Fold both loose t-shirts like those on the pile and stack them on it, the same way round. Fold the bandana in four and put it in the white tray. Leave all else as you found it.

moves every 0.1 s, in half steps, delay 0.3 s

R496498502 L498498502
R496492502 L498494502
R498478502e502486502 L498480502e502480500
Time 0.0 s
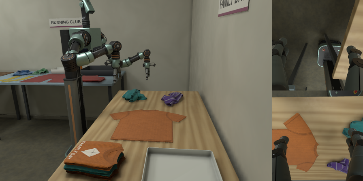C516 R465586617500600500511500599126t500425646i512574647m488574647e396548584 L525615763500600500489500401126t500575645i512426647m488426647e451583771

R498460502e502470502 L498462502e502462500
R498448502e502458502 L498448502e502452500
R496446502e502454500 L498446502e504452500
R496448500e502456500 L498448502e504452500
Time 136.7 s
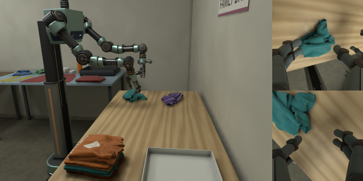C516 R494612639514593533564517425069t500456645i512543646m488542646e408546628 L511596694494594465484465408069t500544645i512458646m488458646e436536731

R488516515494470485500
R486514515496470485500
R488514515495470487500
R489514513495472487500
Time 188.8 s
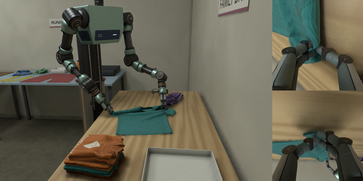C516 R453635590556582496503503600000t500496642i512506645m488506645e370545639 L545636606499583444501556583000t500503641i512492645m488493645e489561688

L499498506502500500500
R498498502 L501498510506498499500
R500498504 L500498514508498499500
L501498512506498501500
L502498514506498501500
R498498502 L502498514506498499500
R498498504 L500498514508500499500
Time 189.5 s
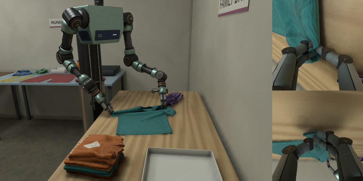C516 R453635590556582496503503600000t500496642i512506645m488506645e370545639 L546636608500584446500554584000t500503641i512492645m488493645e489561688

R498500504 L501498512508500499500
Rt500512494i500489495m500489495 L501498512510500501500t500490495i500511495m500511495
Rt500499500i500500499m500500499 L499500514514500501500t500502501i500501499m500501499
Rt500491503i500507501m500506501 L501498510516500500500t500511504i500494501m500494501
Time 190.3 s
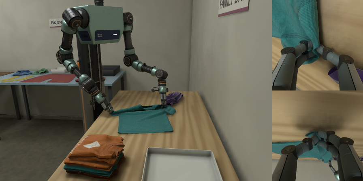C516 R453635591556582496503503600001t500491643i512509646m488509645e370545639 L546636614500592460500540592001t500508644i512490646m488490645e488561688

R498500502 L497498506518500500500t500506500i500496500m500496500
Rt500495500i500505500m500505500 L499500506516500500500t500507500i500494500m500495500
R496498502i500504500m500504500 L499500506516500500500i500496500
R496498502t500494500i500506500m500506500 L497500514t500503500
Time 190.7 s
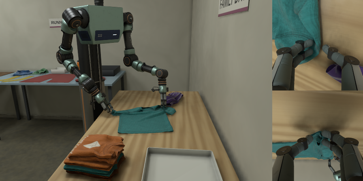C516 R453635591556582496503503600020t500481645i512517646m488517646e370545640 L546636615500596471499529596021t500520645i512482647m488482646e488561684

Rt500497500i500504500m500504500 L492498521t500502501
R496498502t500497500i500504500m500504500 L487498527t500500501m500499500
R494494501t500498500i500503500m500503500 L487498527500500500500
R490490501t500498500 L485500529
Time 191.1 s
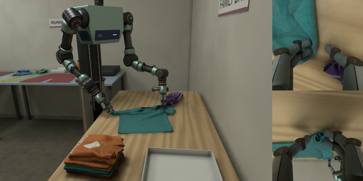C516 R452635591556582496503503600030t500475646i512523647m488523646e370545640 L546636617500598480499520598030t500525645i512477647m488478646e489561680

R488488501t500498500i500502500m500502500 L487500529
R488484501 L485498529
R488482501t500498500i500502500m500502500 L485498527
R486482500 L483496526
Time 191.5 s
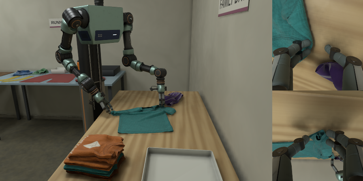C516 R451634592556583496503503600036t500473646i512526647m488526647e368544640 L543636623500598480499520598030t500524646i512477647m488477646e486562685

R486480500502502500500 L481492526i500499500
R488472499508510503500t500499500i500501500m500501500 L478478518
R492464495515520508500t500499500i500501500m500501500 L475466509t500501500m500499500
R497462494519524508500m500501500 L474460501i500499500
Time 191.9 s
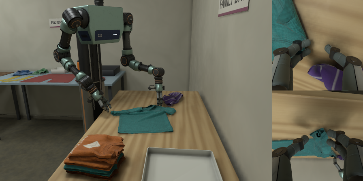C516 R449631591556583496502503600039t500471646i512528647m488528647e365542640 L540636628500598480499520598030t500524646i512477647m488477646e482562691

R499464492519526508500t500498500i500501500m500502500 L476460499t500502500i500498500m500498500
R499466492519524510500t500499500i500501500m500501500 L482464498
R499468492519524510500t500498500i500502500m500502500 L488470499500498502500i500498500m500498500
R501474492519526510500t500499500m500501500 L492476497501490506500
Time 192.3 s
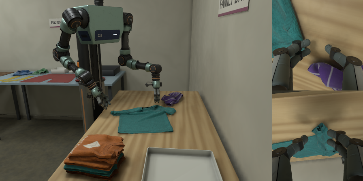C516 R447623591552585498516492598041t500470646i512529647m488529647e364540641 L535629630500598480500520598032t500525646i512476647m488476647e477562694

R501482492519526508500 L497478494501482510500t500502500i500498500m500498500
R503486490521526508500 L501480492500476514500i500499500
R503488488521528510500t500499500m500501500 L501480492500476514500i500498500m500498500
R505490487523528513500 L501480490500476514500i500499500
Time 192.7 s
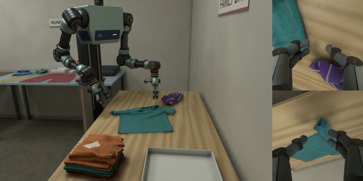C516 R446618589546589500533483593044t500469646i512530647m488530647e365541640 L533624630499598480496520598035t500526646i512474647m488475647e474562694

R509490489523528511500i500501500 L499482490500476514500t500502500i500498500m500498500
R513490487523530511500 L501482488500476514500
R516492486521530510500t500499500m500501500 L501482488500476514500i500498500m500498500
R518494484523528511500 L500484486500476514500
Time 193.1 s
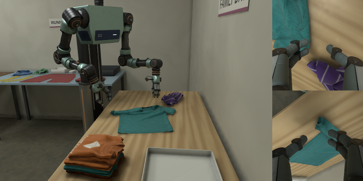C516 R447616587540591506552472581045t500468646i512531647m488531647e366545636 L533620628493598480478518596038t500528646i512473647m488473647e477562692

R520494484523528511500i500501500 L500484484500476514500t500502500i500498500m500498500
R522492482523530511500 L500486482500476514500
R524494482523528511500 L502488482500478514500i500498500m500498500
R528494481523528511500 L502488482500476514500
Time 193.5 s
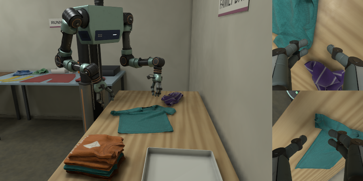C516 R451614584534593514572465560047t500467646i512531647m488531647e371550629 L533616625486597478457514589042t500530646i512471647m488471647e481562690

R530494481521530510500t500499500i500501500m500501500 L502490480500476514500t500502500i500498500m500498500
R532496481523530511500 L502492478499476514500
R532498479523528511500 L502492478499476514500t500502500i500498500m500498500
R535498478523528511500m500501500 L502494478500476514500
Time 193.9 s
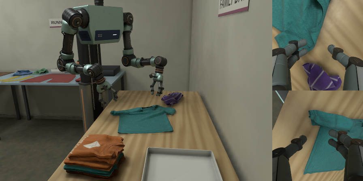C516 R455613580531593521583463541048t500467646i512532647m488532647e377556620 L533614621481595476444509582045t500531646i512469647m488469647e485562688

R532498479519528510500 L504496478501478512500
R519496488513518507500 L501498486499486508500
R506496497
L498498502500500500500
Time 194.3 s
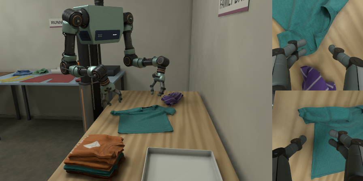C516 R464613575529591531593466513049t500466646i512532647m488532647e385560610 L534613616475593472428502570049t500533646i512467647m488467647e488561685

hold
hold
hold
B500495505
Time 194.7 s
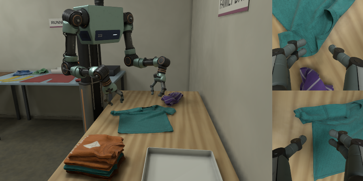C516 R465612574529590533594468507049t500466646i512532647m488533647e388561607 L534613614474592471425500566049t500533646i512467647m488467647e490561684

B500487513
B500476524
R494500497 B500466533
B501457542
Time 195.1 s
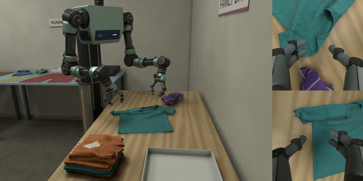C516 R466612574528590533594468508049t500466646i512532647m488533647e388561606 L534613614474592471425500566049t500533646i512467647m488467647e489561684

B501450549
B502443556
B503436562
B504433566
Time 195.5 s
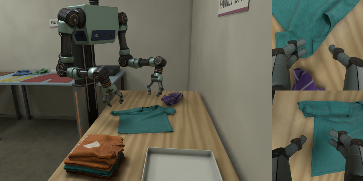C516 R464612567525590535593468517049t500466646i512532647m488533647e384561593 L528612614477592468419500558049t500533646i512467647m488467647e478561679

B503431569
B503429571
B504427572
B504428571
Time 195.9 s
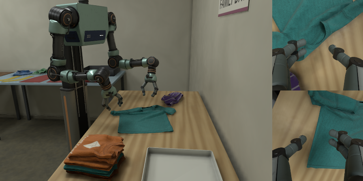C516 R464612556519590539589468532049t500466646i512532647m488533647e381561566 L520613612483592465410500545049t500533646i512467647m488467647e459561667

B504431568
B503437563
B502442558
B502447553
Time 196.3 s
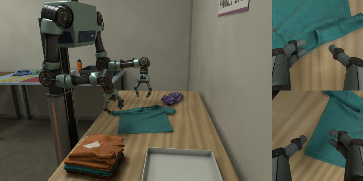C516 R467612539509590542579468551049t500466646i512532647m488533647e383561535 L508612607491592462403500523049t500533646i512467647m488467647e438561649

B501456544
B501464536
B500473527
B500483516
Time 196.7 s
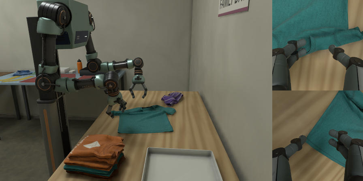C516 R471613529503590544571467562049t500466646i512532647m488533647e390561509 L502612602497592461400500508049t500533646i512467647m488467647e424561632

B500493507
hold
hold
hold
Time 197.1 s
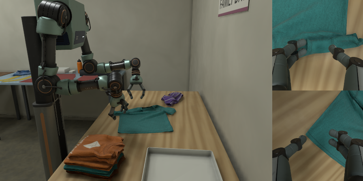C516 R474613523499590544566467568049t500466646i512532647m488533647e394561497 L498612599500592461400500500049t500533646i512467647m488467647e419561622

hold
hold
R498500498
R498508500e502510500 L498508500e502510500
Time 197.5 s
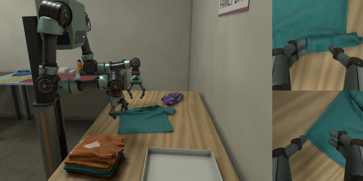C516 R474612525499590543566468568049t500466646i512532647m488533647e394561497 L498613600500592461400500500049t500533646i512467647m488467647e419561622

R498524502e502526500 L498526502e502526500
R498538502e500540500 L498540502e500540500
R498540502e502544500 L498538502e500544500
R498530500e502534500 L498528500e502534500
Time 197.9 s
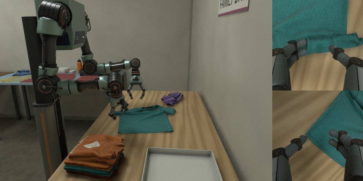C516 R474614524499590543566468568049t500466646i512532647m488533647e394561497 L498614599500592461400500500049t500533646i512467647m488467647e419562622

Re502516500 L498512500e502516500
hold
R498498500
hold
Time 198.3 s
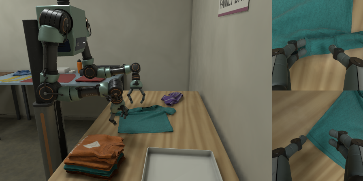C516 R474621524499590543566468568049t500466646i512532647m488533647e394569497 L498621600500592461400500500049t500533646i512467647m488467647e419570622

hold
R502504504500512504500 L496502485498498498500t500504500i500497500m500497500
R503506508499524508500 L491504469496494498500
R503508512497530508500 L488506462494492497500t500506500i500494500m500494500
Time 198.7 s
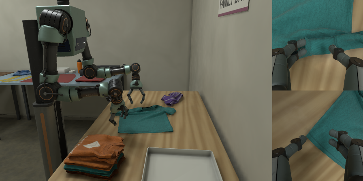C516 R474621524499590543566468568049t500466646i512532647m488533647e394569497 L498621600500592461400500500049t500533646i512467647m488467647e419570622

R503510510497532508500 L488508466494492497500t500503500i500497500m500497500
R503510510497532508500 L489508469492494495500t500506500i500493500m500494500
R503512510497532510500 L489510469492494495500t500503500i500496500m500496500
R503512510499530510500 L491508473494494497500t500507500i500493500m500493500
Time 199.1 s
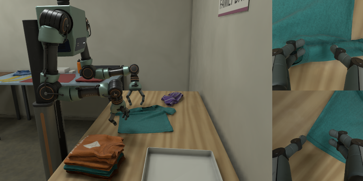C516 R475623526502591542577472557049t500466646i512532647m488533647e394569500 L497623594503591459400502496057t500538646i512464647m488463647e416570618

R501512508499530508500 L490510477494494497500t500503500i500497500m500496500
R501512506497530508500 L492510477494492495500t500507500i500493500m500493500
R499512506497530510500 L492512479494492497500t500504500i500496500m500496500
R502512504497530510500 L494512485494494497500t500507500i500493500m500493500
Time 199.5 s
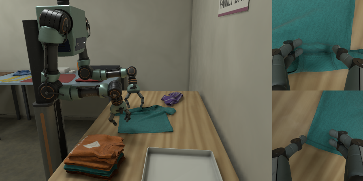C516 R476626528505591540590478538049t500466646i512532647m488533647e393569504 L495625588507589455400503491068t500543646i512458647m488458647e412570614

R502514504497532508500 L495514489492494497500i500496500m500496500
R500514504497532508500 L495514491492492495500t500507500i500493500m500493500
R498516502499528508500 L496514496494492495500
R498516502499518506500 L496514498
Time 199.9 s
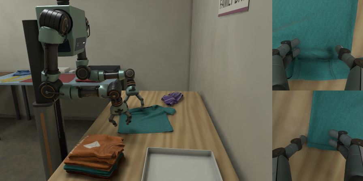C516 R476629529508593537597485518049t500466646i512532647m488533647e393569508 L494627584511587451401505486080t500549646i512452647m488452647e409570612

R498516500 L498516500
R500516500 L498518500
R500518500 L500518500
R498518500 L498518500
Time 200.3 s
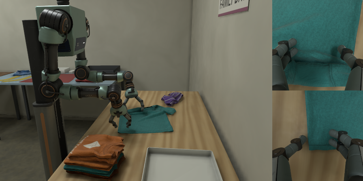C516 R476632529509593534600490501049t500466646i512532647m488533647e392569510 L494631583515585449402507482091t500555646i512447647m488447647e406570612

R498518500 L498518502
L497510512502500500500
R498504500 L496502522506500503500
L495498528510500503500
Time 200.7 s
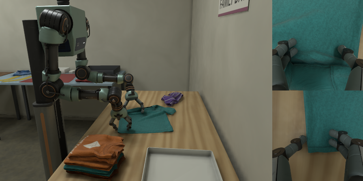C516 R477636529509593534600490501049t500466646i512532647m488533647e393569510 L494635583515585449402507482091t500555646i512446647m488446647e407570613

Rt500499500 L493498529510500503500
L493500531510500503500
L492500533512498503500
Rt500499501 L492498533512498503500
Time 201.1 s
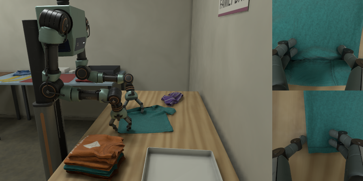C516 R476637529509593534600490501049t500467645i512532647m488533647e393569509 L493636586514587452402506482091t500555646i512446647m488446647e407570614

L492498535512500503500
L494498536514500503500
L492498537514500503500
L492498535512500503500
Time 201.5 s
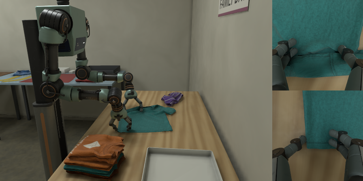C516 R476637529509593534600491501049t500466645i512532647m488533647e393569510 L492636594512591460402505482091t500555646i512446647m488446647e406571617

L492500537512500503500t500500499
L492500537514498503500
L492498537514498503500
L492498535512500503500
